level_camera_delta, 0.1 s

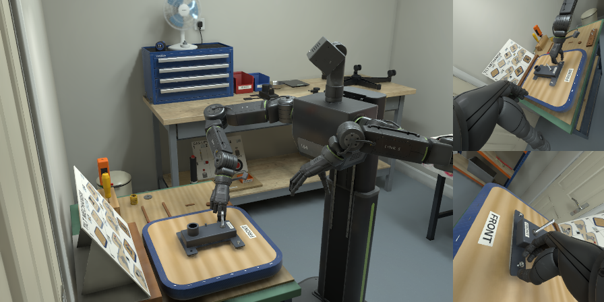R -26 788 1357, -8 100 -1, -14 -2 -99, 21, tips 12 23 105, 20 56 106, 5 56 106, -8 33 55, -18 33 50. L 236 560 1104, 0 100 0, 99 0 -14, 81, tips 13 10 103, 18 -89 104, 3 -90 105, -11 -90 102, -24 -88 86. Base. Camera 890, 0 36 93, 100 1 0

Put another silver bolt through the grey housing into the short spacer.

R500486515500500500499t500500500i500500500m500500500r500500500l500500500 L500500500 B500500500
